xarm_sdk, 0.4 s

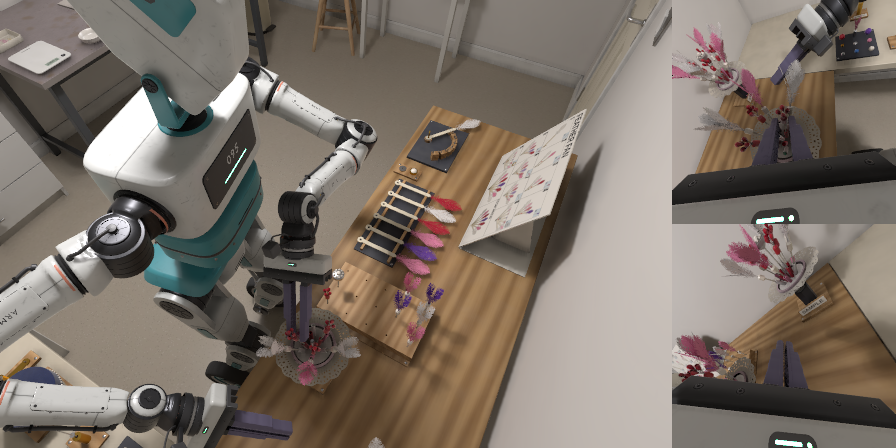R 376 -398 136, 85 20 -50, -30 -59 -75, 4. L 348 -229 200, 18 -67 -72, -98 -3 -22, 18. Base. Camera 516 -488 1006, -18 55 -82, 96 29 -1
right.set_servo_cartesian([376.3, -397.7, 136.1, -123.6, -26.0, -60.7])
right.set_gripper_position(26)
left.set_servo_cartesian([347.9, -228.9, 199.5, -163.1, -41.0, -99.8])
left.set_gripper_position(119)
base.move(0.0, 0.0, 0.0)

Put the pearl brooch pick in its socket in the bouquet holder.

right.set_servo_cartesian([376.2, -397.7, 136.0, -123.6, -26.0, -60.7])
right.set_gripper_position(46)
left.set_servo_cartesian([342.9, -191.6, 221.7, -163.6, -41.3, -99.2])
